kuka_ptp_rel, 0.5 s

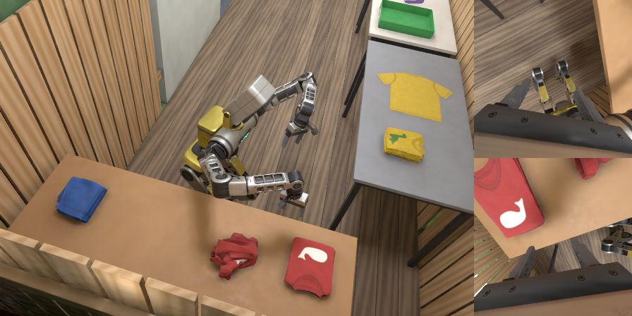R joints 131 41 -116 85 -66 88 -54, 503 -236 962, 17 0 -99, -98 -5 -17, 69. L joints 127 43 -92 112 -48 88 -132, 323 96 981, -7 -25 -97, -41 -87 26, 85. Torso joints 225. Base. Camera 635 -1114 2322, -28 56 -78, 85 52 7

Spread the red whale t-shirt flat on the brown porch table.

R: PTP_REL {A1 0.04, A2 0.10, A3 -0.09, A4 0.01, A5 -0.08, A6 0.01, A7 0.37}
L: PTP_REL {A1 -0.04, A2 -0.22, A3 -0.01, A4 -0.13, A5 -0.04, A6 -0.05, A7 0.05}
SET_base({forward 21.4, left -3.0, turn_left -14.76})
